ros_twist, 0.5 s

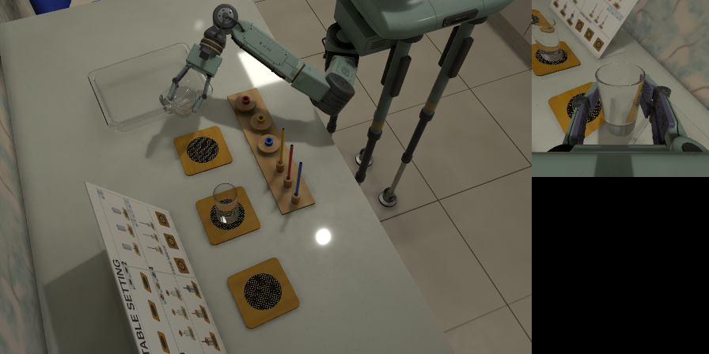R 816 165 1220, 70 55 -47, 71 -62 34, 59. Base. Camera 946 1048 2236, -21 -48 -85, -93 37 2

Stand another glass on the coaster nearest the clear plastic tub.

twist: {linear: {x: -0.027, y: 0.090, z: -0.067}, angular: {x: 0.65, y: 0.02, z: -0.16}}
gripper: {position: 0.050}
cmd_vel: {linear: {x: 0.000, y: 0.000}, angular: {z: 0.000}}
